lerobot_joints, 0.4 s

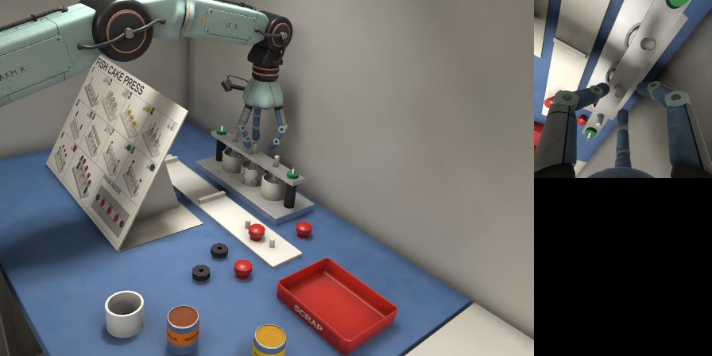R joints 0 59 35 0 79 0, 681 5 129, -1 0 -100, 100 0 -1, 47, tips 0 -31 147, 28 15 148, -28 16 148. Torso joints 295. Base. Camera -19 -799 595, 60 65 -47, 76 -64 9
{"j1.pos": -0.3, "j2.pos": 59.3, "j3.pos": 35.5, "j4.pos": 0.2, "j5.pos": 79.4, "j6.pos": 0.3, "grip.pos": 33, "thumb_x.pos": 0.0, "thumb_y.pos": -30.7, "thumb_z.pos": 147.4, "index_x.pos": 27.5, "index_y.pos": 15.2, "index_z.pos": 147.9, "middle_x.pos": -27.5, "middle_y.pos": 15.7, "middle_z.pos": 147.9, "t1.pos": 294.6, "forward.pos": 0.0, "left.pos": 0.0, "turn_left.pos": 0.0}

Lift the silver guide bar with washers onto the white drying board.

{"j1.pos": -0.3, "j2.pos": 59.4, "j3.pos": 35.8, "j4.pos": 0.2, "j5.pos": 78.8, "j6.pos": 0.3, "grip.pos": 50, "thumb_x.pos": 0.0, "thumb_y.pos": -44.1, "thumb_z.pos": 146.8, "index_x.pos": 38.3, "index_y.pos": 21.8, "index_z.pos": 146.5, "middle_x.pos": -37.2, "middle_y.pos": 21.3, "middle_z.pos": 147.2, "t1.pos": 294.6, "forward.pos": 0.0, "left.pos": -0.1, "turn_left.pos": 0.0}
